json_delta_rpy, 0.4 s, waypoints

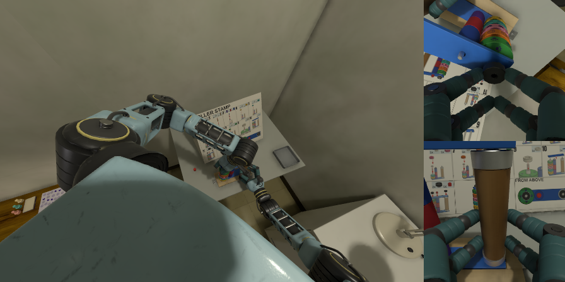R 436 84 71, 50 85 -14, 86 -50 0, 25, tips 19 -22 130, 19 20 130, -19 19 129, -19 -20 130. L 333 166 185, 2 33 -95, -100 4 -1, 21, tips 19 18 130, 19 -19 130, -19 -6 126, -19 6 126. Base. Head 39 58. Camera 106 44 787, 41 34 -85, 63 -77 0

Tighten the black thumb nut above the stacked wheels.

{"right": {"position": {"x": -0.2, "y": 0.7, "z": 0.0}, "rotation": {"roll": 0.2, "pitch": -0.3, "yaw": 0.4}, "grip": 0.09, "thumb": {"thumb_x": 0.0, "thumb_y": 16.5, "thumb_z": -5.3}, "index": {"index_x": 0.0, "index_y": -31.3, "index_z": -16.2}, "middle": {"middle_x": 0.0, "middle_y": -27.0, "middle_z": -13.0}, "ring": {"ring_x": 0.0, "ring_y": 28.4, "ring_z": -14.2}}, "left": {"position": {"x": 13.6, "y": -8.1, "z": -0.3}, "rotation": {"roll": 0.1, "pitch": 0.1, "yaw": -60.3}, "grip": 0.05, "thumb": {"thumb_x": 0.0, "thumb_y": -6.4, "thumb_z": -1.3}, "index": {"index_x": 0.0, "index_y": 9.7, "index_z": -2.7}, "middle": {"middle_x": 0.0, "middle_y": -3.7, "middle_z": 1.5}, "ring": {"ring_x": 0.0, "ring_y": 3.7, "ring_z": 1.6}}, "base": {"forward": 0.0, "left": -0.3, "turn_left": 0.0}, "head": {"pan": -0.1, "tilt": 0.0}}
